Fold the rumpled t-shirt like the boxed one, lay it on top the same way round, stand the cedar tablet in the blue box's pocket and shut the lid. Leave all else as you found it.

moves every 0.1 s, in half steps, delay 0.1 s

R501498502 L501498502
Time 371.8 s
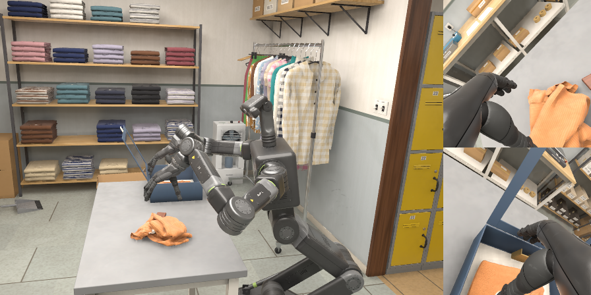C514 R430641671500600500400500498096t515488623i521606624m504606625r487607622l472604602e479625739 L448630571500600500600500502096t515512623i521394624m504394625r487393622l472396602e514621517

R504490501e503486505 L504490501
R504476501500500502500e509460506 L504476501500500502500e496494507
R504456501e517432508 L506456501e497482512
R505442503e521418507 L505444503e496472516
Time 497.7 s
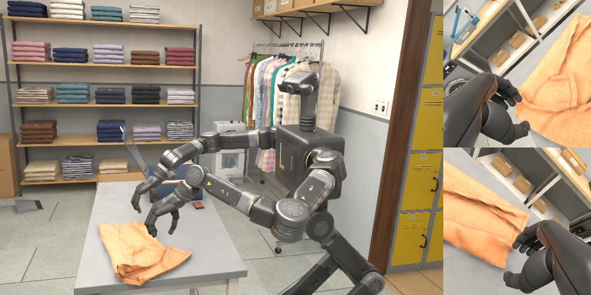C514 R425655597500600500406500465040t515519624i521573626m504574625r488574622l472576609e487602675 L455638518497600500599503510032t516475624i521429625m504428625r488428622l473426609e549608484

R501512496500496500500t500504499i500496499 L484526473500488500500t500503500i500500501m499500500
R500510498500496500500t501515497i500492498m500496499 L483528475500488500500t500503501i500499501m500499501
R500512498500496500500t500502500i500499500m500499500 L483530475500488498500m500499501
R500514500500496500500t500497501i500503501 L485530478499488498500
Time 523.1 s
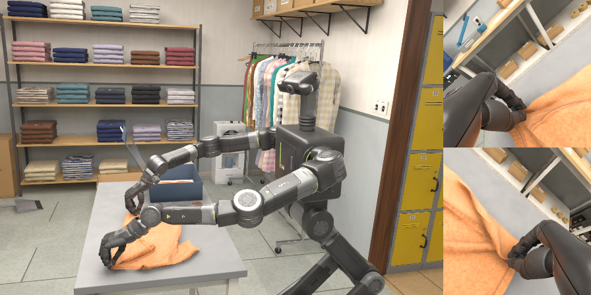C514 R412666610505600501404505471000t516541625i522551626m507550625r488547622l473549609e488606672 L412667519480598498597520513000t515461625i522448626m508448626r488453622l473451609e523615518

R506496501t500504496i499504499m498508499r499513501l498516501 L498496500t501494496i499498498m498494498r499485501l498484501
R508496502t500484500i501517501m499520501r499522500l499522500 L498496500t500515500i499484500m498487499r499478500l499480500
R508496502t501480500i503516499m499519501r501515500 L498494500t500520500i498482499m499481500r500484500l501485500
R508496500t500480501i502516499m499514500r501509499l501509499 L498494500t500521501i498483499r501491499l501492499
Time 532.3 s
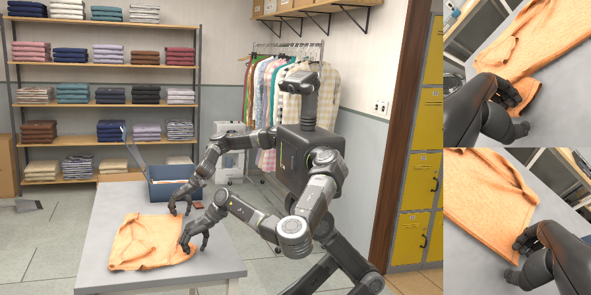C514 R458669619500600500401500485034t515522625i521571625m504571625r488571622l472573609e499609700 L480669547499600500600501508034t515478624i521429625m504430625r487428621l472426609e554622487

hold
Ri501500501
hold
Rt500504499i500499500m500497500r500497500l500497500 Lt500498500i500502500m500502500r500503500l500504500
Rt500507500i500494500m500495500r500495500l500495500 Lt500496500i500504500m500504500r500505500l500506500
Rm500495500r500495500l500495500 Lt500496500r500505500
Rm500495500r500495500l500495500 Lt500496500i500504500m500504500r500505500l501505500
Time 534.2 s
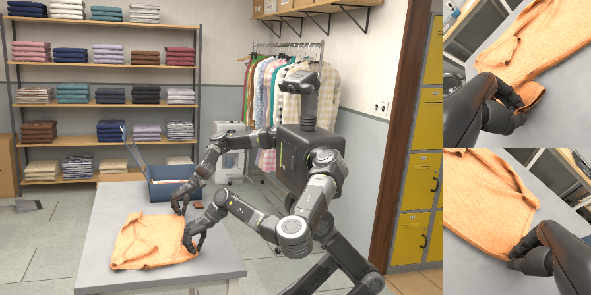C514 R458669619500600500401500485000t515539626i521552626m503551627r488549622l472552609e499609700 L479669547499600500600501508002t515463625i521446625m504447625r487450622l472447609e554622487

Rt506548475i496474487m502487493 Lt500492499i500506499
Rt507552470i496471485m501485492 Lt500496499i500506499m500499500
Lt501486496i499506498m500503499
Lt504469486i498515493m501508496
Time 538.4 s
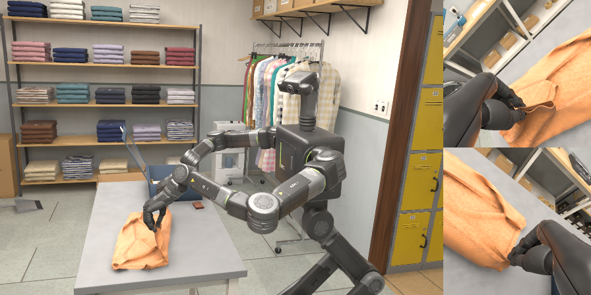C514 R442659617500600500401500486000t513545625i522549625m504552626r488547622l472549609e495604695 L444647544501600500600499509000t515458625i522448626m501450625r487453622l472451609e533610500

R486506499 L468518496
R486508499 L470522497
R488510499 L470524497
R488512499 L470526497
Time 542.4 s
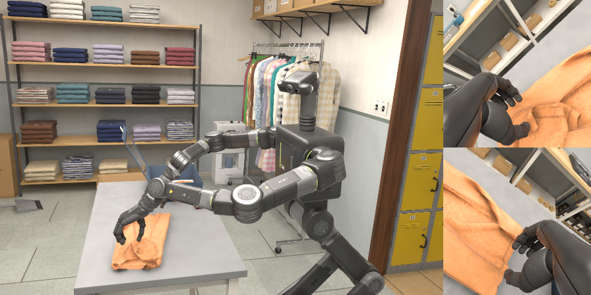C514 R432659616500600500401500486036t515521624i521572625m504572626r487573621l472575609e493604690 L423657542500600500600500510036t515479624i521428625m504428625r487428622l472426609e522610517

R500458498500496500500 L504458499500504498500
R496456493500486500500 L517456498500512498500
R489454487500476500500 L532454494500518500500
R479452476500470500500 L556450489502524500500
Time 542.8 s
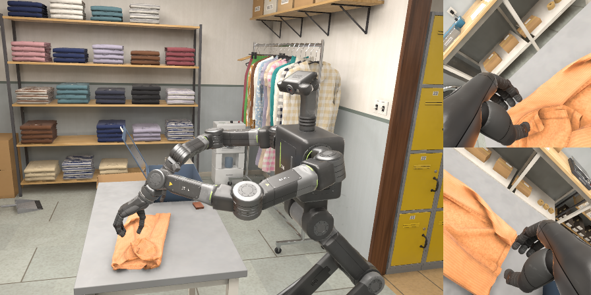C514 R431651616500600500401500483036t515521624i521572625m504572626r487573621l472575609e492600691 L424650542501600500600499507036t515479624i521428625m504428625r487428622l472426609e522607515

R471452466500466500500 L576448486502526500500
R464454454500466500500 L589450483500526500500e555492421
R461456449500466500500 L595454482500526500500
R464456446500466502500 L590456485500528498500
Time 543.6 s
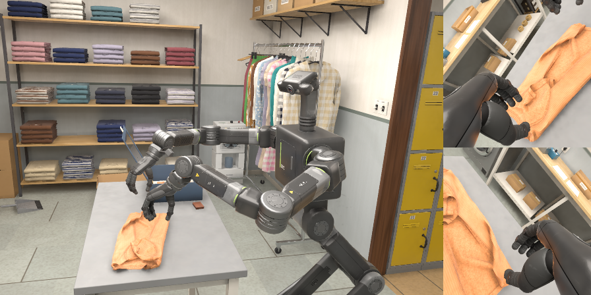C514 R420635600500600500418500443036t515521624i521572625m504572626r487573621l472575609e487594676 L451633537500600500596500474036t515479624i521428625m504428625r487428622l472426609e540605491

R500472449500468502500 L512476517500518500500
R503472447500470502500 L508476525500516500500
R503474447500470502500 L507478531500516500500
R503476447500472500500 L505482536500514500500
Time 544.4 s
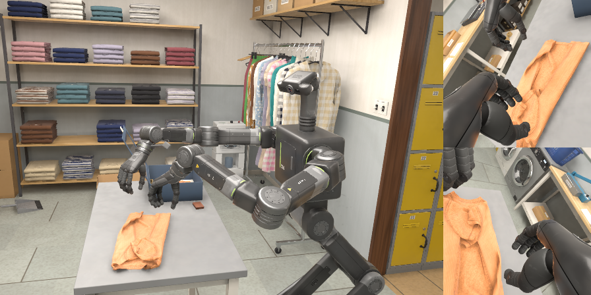C514 R419627579500600500447500415036t515521624i521572625m504572626r487573621l472575609e485590654 L454626546500600500588500453036t515479624i521428625m504428625r487428622l472426609e537602493

R504486458500480500500 L503492538500510500500
R502490474500488500500 L502494525
R503496488500494500500
L501498502
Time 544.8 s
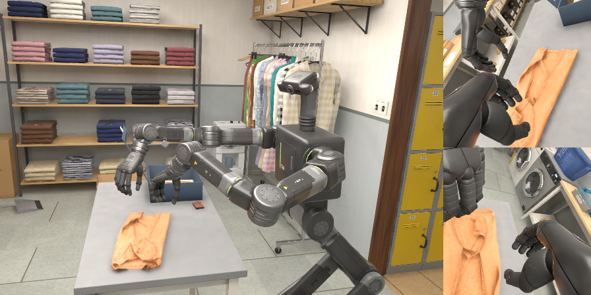C514 R419624570501600500458500409036t515521624i521572625m504572626r487573621l472575609e487587641 L454625553500600500585500447036t515479624i521428625m504428625r487428622l472426609e534602496

hold
hold
hold
R503498503
R504498507
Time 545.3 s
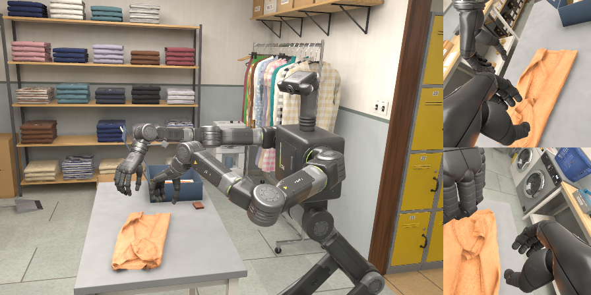C514 R419624570500600500459500409036t515521624i521572625m504572626r487573621l472575609e487587640 L454625553500600500585500447036t515479624i521428625m504428625r487428622l472426609e534602496

hold
hold
hold
hold
B502499504
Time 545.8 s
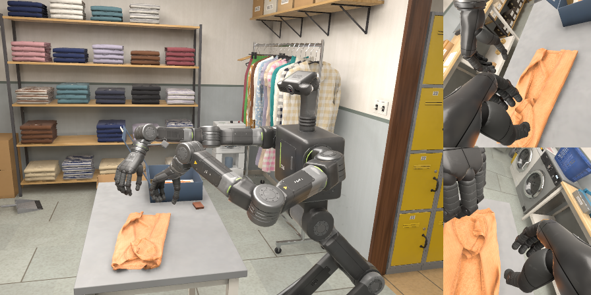C514 R419624571500600500459500409036t515521624i521572625m504572626r487573621l472575609e487587641 L454625553500600500585500447036t515479624i521428625m504428625r487428622l472426609e534602496

B507495517
B514490536
B521485553
R497500503 B525482564
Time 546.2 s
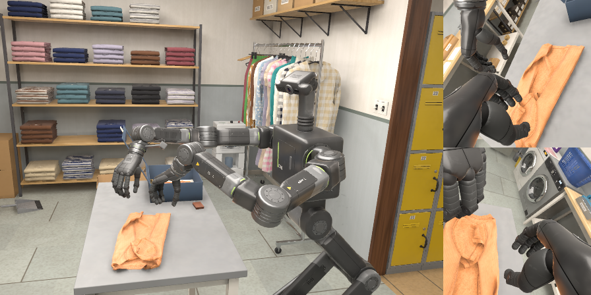C514 R418624561500600500465500406036t515521624i521572625m504572626r487573621l472575609e482587638 L455624546500600500588500453036t515479624i521428625m504428625r487428622l472426609e536602495

B527481567
B525483563
B521486553
B515490538
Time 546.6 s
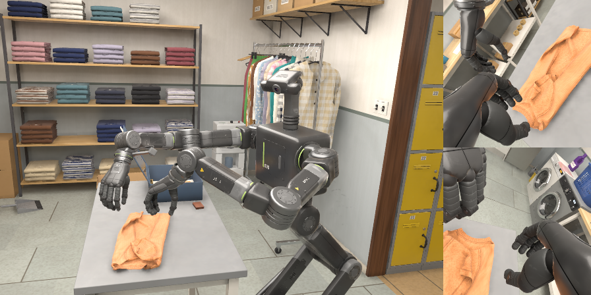C514 R416625536501600500483500402036t515521624i521572625m504572626r487573621l472575609e466587622 L454625527500600500595500470036t515479624i521428625m504428625r487428622l472426609e545602492

B507495519
L505496503
hold
hold
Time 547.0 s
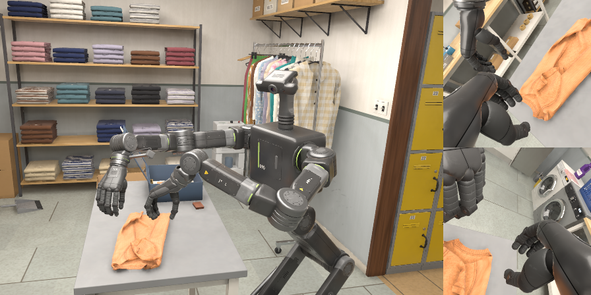C514 R417624528500600500488500401036t515521624i521572625m504572626r487573621l472575609e461587616 L456625522500600500597500475036t515479624i521428625m504428625r487428622l472426609e549602491

hold
hold
hold
hold
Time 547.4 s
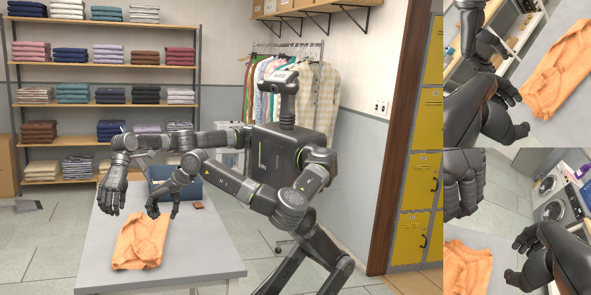C514 R417625528500600500488500401036t515521624i521572625m504572626r487573621l472575609e461587616 L456625522500600500597500475036t515479624i521428625m504428625r487428622l472426609e549602491

hold
hold
hold
hold
R501506502e502516492 L500506502e495518505
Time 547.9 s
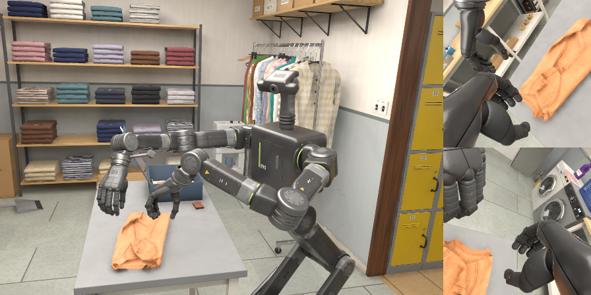C514 R417624528500600500488500401036t515521624i521572625m504572626r487573621l472575609e461587616 L456625522500600500597500475036t515479624i521428625m504428625r487428622l472426609e549602491

R501522502e498544491 L500522502e490546506
R503546503500500498500e494572492 L501544502500500498500e486572507
R501560502e491586494 L500558502e486586505
R500560502e491586494 L500558502e487582503
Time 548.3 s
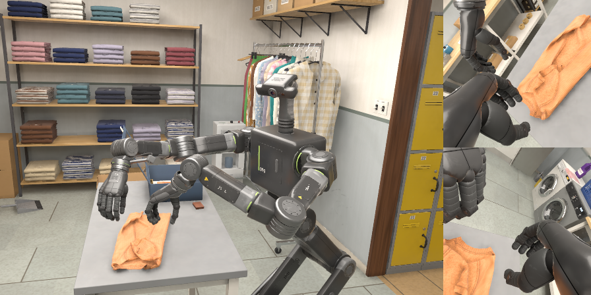C514 R417631528501600500488500401036t515521624i521572625m504572626r487573621l472575609e461595615 L456631522501600501597499475036t515479624i521428625m504428625r487428622l472426609e548609492

R500548502e489578495 L500548502e487572501
R503544503e489574495 L501544502e488568499
R503536503e488568497 L501538502e486562499
R501538502e489568495 L501538502e486562499
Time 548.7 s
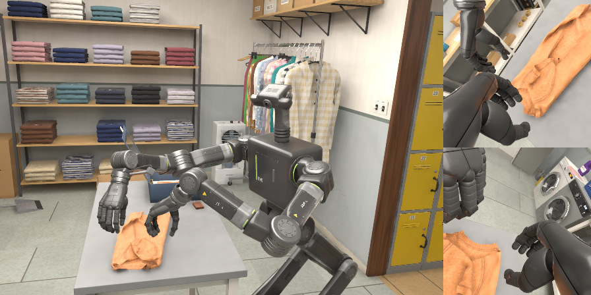C514 R417641528501600500488500401036t515521624i521572625m504572626r487573621l472575609e458611615 L456641522501600501597499475036t515479624i521428625m504428625r487428622l472426609e546624492

R501534502e487568493 L501534502e484562498
R503526503e488568491 L503526503e480562497
R503508503500500502500e492550490 L503510503500500502500e482544500
R503496503e498522491 L503496503e489520501
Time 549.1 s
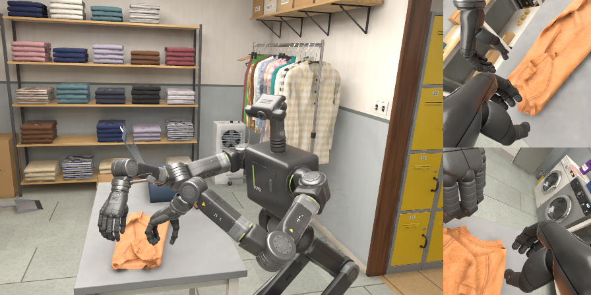C514 R417648528501600500487500401036t515521624i521572625m504572626r487573621l472575609e456625614 L456648522501600501597500475036t515479624i521428625m504428625r487428622l472426609e543636492

R503490503e503500495
hold
hold
hold
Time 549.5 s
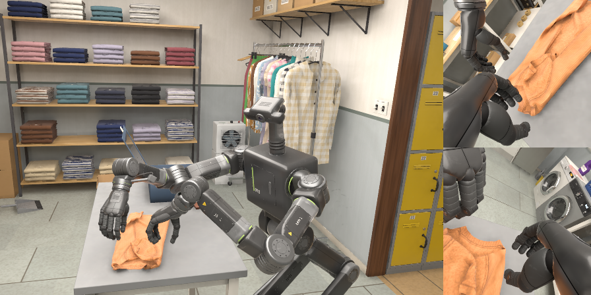C514 R417646528500600500488500401036t515521624i521572625m504572626r487573621l472575609e455628614 L456647522500600501597500475036t515479624i521428625m504428625r487428622l472426609e542639492

R504506493498498501500 L493508504500498500500
R508512485493498504500 L485516509498496500500
R509520480490498506500 L481522512498494500500
R509524480490498506500 L479524511500494500500
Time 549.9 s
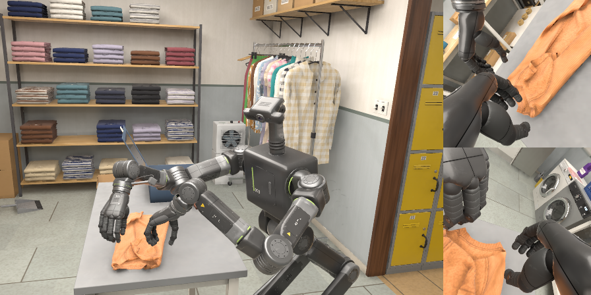C514 R418648526498600497489497401036t515521624i521572625m504572626r487573621l472575609e456629613 L454649523500600500597500476036t515479624i521428625m504428625r487428622l472426609e541639492

R510526478490498506500 L479526509500494500500
R509528480488496507500 L481530510500492500500
R508530483488496507500 L486532507500492500500
R506532491488498507500 L490534506500492500500
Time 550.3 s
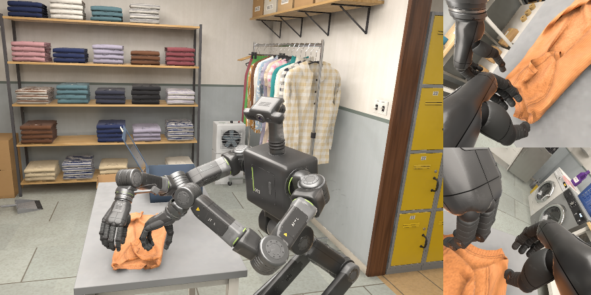C514 R419654522494599490491490401036t515521624i521572625m504572626r487573621l472575609e457634613 L450654524500600500598500481036t515479624i521428625m504428625r487428622l472426609e539641495

R505532495490498506500 L497534503
R502534500493498504500 L499532504
R501532502 L501532502
R501530502 L501532502
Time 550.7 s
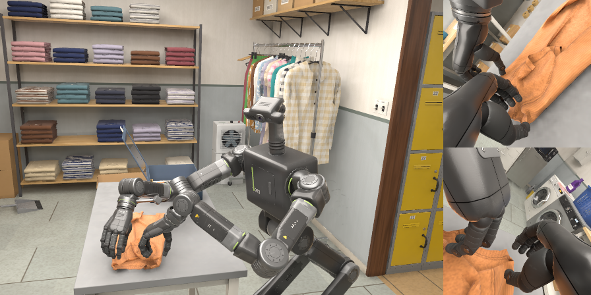C514 R419660520491598484493484402036t515521624i521572625m504572626r487573621l472575609e459641616 L449661525500600500599500484036t515479624i521428625m504428625r487428622l472426609e540645496

R501530502 L502530500
R502526500 L502526500
R502516500 L502516500
hold
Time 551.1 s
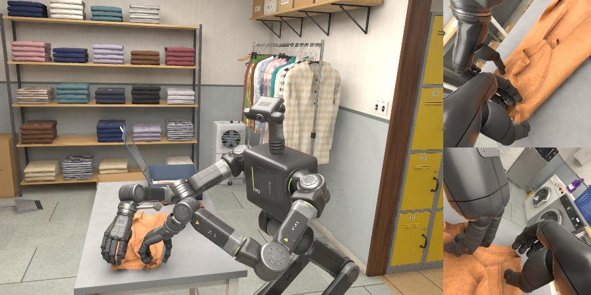C514 R419666520491598484493483402036t515521624i521572625m504572626r487573621l472575609e459644616 L449667524500600500599500484036t515479624i521428625m504428625r487428622l472426609e541648496

R501498502
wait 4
R501498502 L501500502
R501500502
L501502502
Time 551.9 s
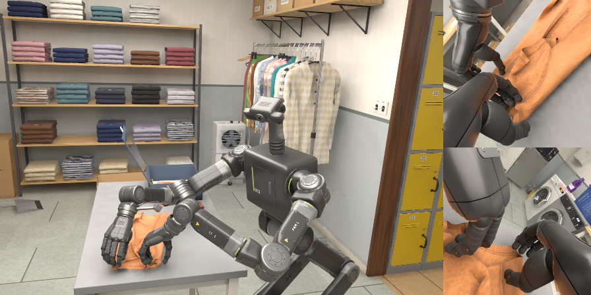C514 R420666520491598484493483402036t515521624i521572625m504572626r487573621l472575609e460645616 L450668524500600500599500484036t515479624i521428625m504428625r487428622l472426609e542648496

R500502502
hold
R502502500 L500500500
L500502500
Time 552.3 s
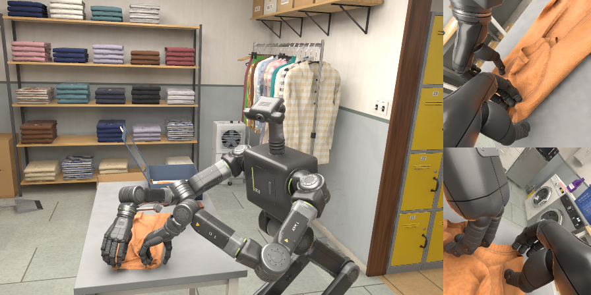C514 R419667520491598484493484402036t515522624i521572625m504572626r487573621l472575609e460645616 L450668525500600500599500484036t515479624i521428625m504428625r487428622l472426609e542649496

R502502500
L501500502
hold
Rt500500501
Li500500501
R500500502
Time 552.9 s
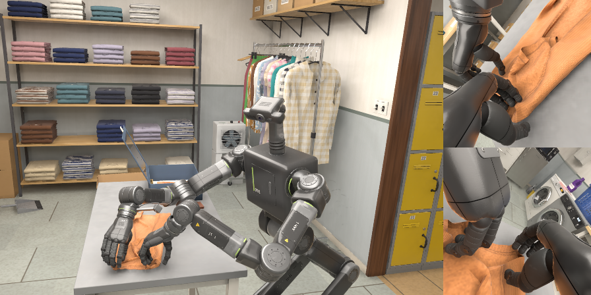C514 R419667520491598484493484402036t515521624i521572625m504572626r487573621l472575609e460645616 L449668525500600500599500484036t515479624i521428625m504428625r487428622l472426609e542649497

R496500501
R492500500 L502502500
R490500500
R489500501
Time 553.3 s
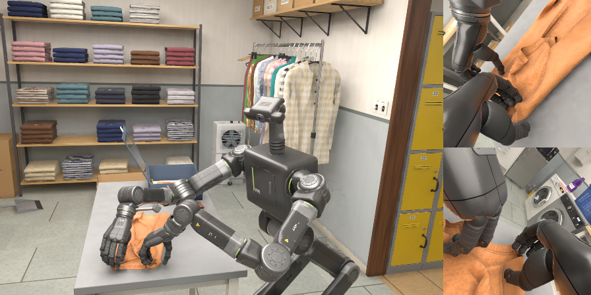C514 R418667520491598484493484402035t515522625i521572625m504572626r487573621l472575609e460644616 L449668524500600500599500484036t515479624i521428626m504428625r487428622l472426609e542649497

R489500501
R489500501t499499499
R490500500
R488500499
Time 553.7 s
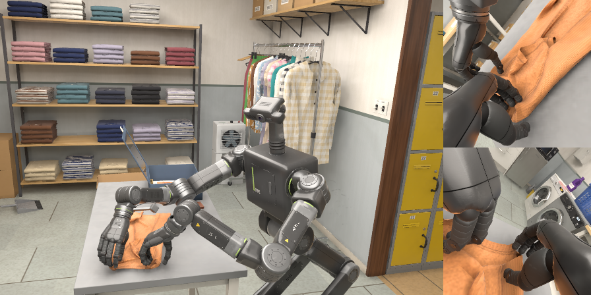C514 R416667520491598484493484402035t516522624i521572625m504572626r487573621l472575609e460643615 L449668524500600500599500484036t515479624i521428626m504428625r487428622l472426609e542649497

R488498499t498499500 Li499500499
R489498501
R489500501
R490498500t498500500 L501502502
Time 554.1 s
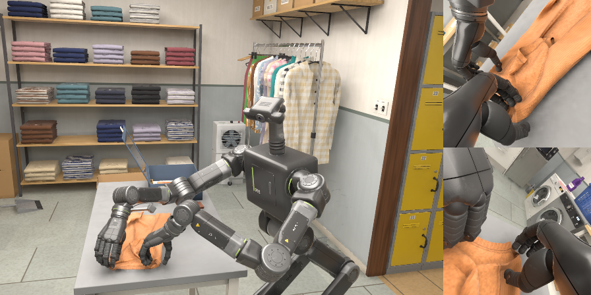C514 R414667519491598484493484402036t516522624i521572625m504572626r487573621l472575609e460641614 L449668524500600500599500484036t515479624i520428625m504428625r487428622l472426609e542649497

R494498501
Li501501500
hold
Li501501501
hold
R500500502502500500500t498499501
R500502500506500499500
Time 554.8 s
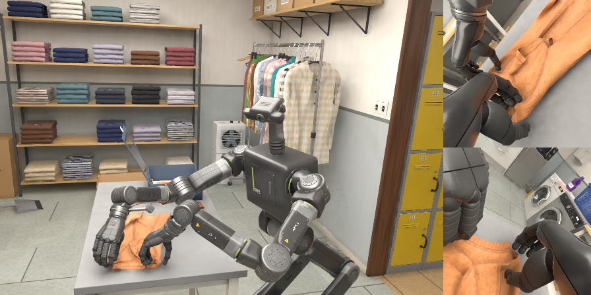C514 R413667519491598484493484402036t515522624i521572625m504572626r487573621l472575609e460640613 L449668525500600500599500484036t515479624i521428625m504428625r487428622l472426609e542649497

R500504498511500499500 L502504500
R502506499515500499500t499499500
R502504500515500499500
R500504500513500499500
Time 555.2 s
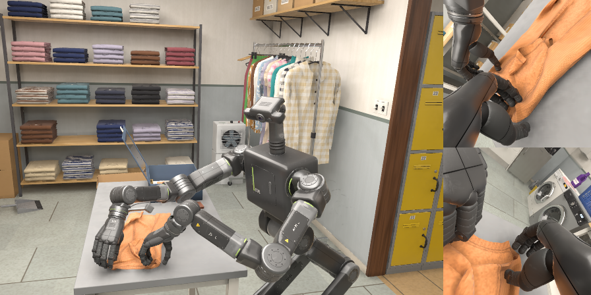C514 R413668519492599490492490401036t514522625i521572625m504572626r487573621l472575609e460636610 L449668524500600500599500484036t515479624i521428626m504428625r487428622l472426609e542649497

R500504502510500500500
hold
R501502502502500500500
R501502502
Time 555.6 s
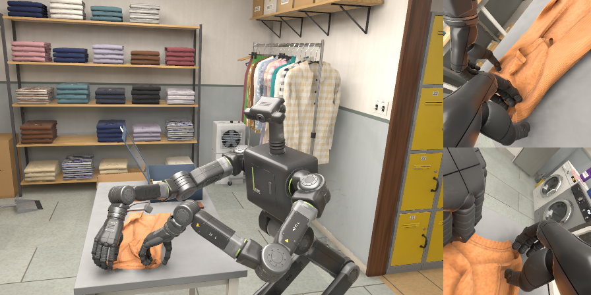C514 R413668519492600498492497400035t515522624i521572625m504572626r487573621l472575609e461632606 L449668524500600501599500484036t515479624i521428626m504428625r487428622l472426609e542649497

Rt499498500 Li500500499
hold
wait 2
Rt500502500i500498500m500497499r500498500l500498500 Lt500498500m500502500r500504500l500503500
Rt500504500i500496500m500494500r500495500l500496500 Lt500496500i500503500m500504500r500506500l500505500
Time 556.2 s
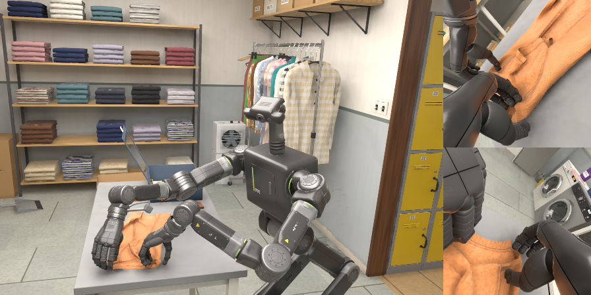C514 R413668519492600498492497400035t515522624i521572625m504572626r487573621l472575609e461632606 L449669524500600500599500484036t515479624i521428625m504428625r487428622l472426609e542649497

Rt500504500i500496500l500496500 Li500503500m500504500r500506500l500505500
Rt500504500i500496500m500495500r500495500l500495500 Lt500496500i500503500m500505500r500506500l500505500
Rt500505500i500496500m500494500r500495500l500495500 Lt500497500m500505500r500506500l500505500
Ri500496500l500495500 Lt500497500i500503500m500505500r500506500l500505500
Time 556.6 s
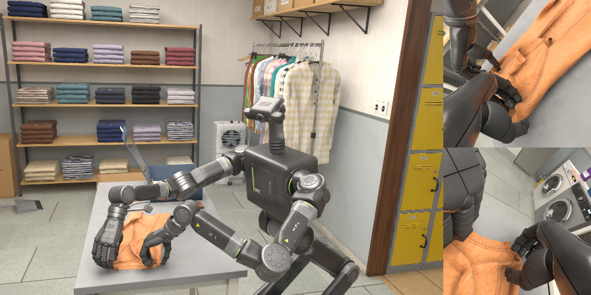C514 R413668519492600498492497400027t515525624i521567625m504566625r487567621l472569609e461632606 L449669524500600500599500484029t515474624i521429625m504433625r487436622l472432609e542649497

Rt500505500i500495500m500495500r500495500l500494500 Lt500497500m500505500r500506499l500505500
Rt500505500i500495500m500494500r500495500l500494500 Lt500497500m500505500r500506499l500505500
Rt500506500i500495500m500494500l500494500 Lt500497500i500504500m500505500r500506500l500505500
Rt499506500i500495500m500494500r500495500l500494500 Lt500496500m500505500r500505500l500506500
